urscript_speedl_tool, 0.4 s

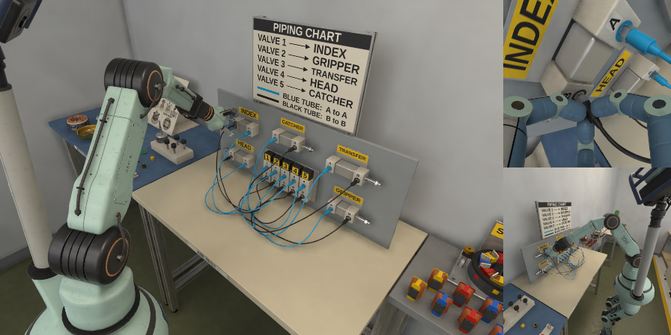R -79 564 1149, 51 64 57, -42 77 -49, 8, tips 0 -10 130, 12 6 132, -11 5 132. Base. Camera 799, 0 55 84, 100 0 0

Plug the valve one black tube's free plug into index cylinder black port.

speedl(in_tool([0.000, 0.000, 0.000, 0.00, 0.00, 0.00]), a=5)
rq_move(225)
set_thumb([0.000, -0.012, 0.000])
set_index([0.026, 0.010, 0.008])
set_middle([-0.026, 0.010, 0.008])
set_base([0.000, 0.000, 0.000])
